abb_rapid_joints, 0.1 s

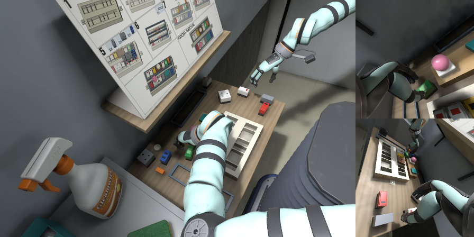R joints 30 73 -51 128 63 -51 34, 372 -206 120, 0 0 -100, 71 71 0, 50, tips 13 8 105, 17 71 105, 4 71 106. L joints 56 45 -76 101 50 -90 122, 494 157 62, 0 0 -100, -96 -27 0, 30, tips 12 -18 104, 18 -61 105, 3 -61 105. Torso joints 290. Base. Camera 269 408 671, 43 -44 -79, -82 -56 -14
T_ROB_R: MoveAbsJ [30.3,73.0,-51.3,127.9,63.0,-50.5,34.3], vmax, fine, tool0;
T_ROB_R: g_MoveTo 50.4;
T_ROB_R: Set_thumb [12.8,7.9,104.8];
T_ROB_R: Set_index [17.2,70.7,105.3];
T_ROB_R: Set_middle [3.5,71.1,105.5];
T_ROB_L: MoveAbsJ [56.2,44.7,-76.3,101.4,50.1,-89.9,122.3], vmax, fine, tool0;
T_ROB_L: g_MoveTo 30.5;
T_ROB_L: Set_thumb [12.2,-18.0,104.0];
T_ROB_L: Set_index [17.5,-61.2,105.1];
T_ROB_L: Set_middle [3.3,-60.9,104.8];
Set_torso [289.8];
Set_base [0.0,0.0,0.0];

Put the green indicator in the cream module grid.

T_ROB_R: Set_thumb [13.1,7.8,104.8];
T_ROB_R: Set_index [17.0,70.8,105.3];
T_ROB_R: Set_middle [3.5,71.0,105.5];
T_ROB_L: MoveAbsJ [55.5,44.1,-76.6,100.1,48.7,-88.7,121.9], vmax, fine, tool0;
T_ROB_L: g_MoveTo 30.8;
T_ROB_L: Set_thumb [12.3,-17.7,104.0];
T_ROB_L: Set_index [17.5,-61.3,105.1];
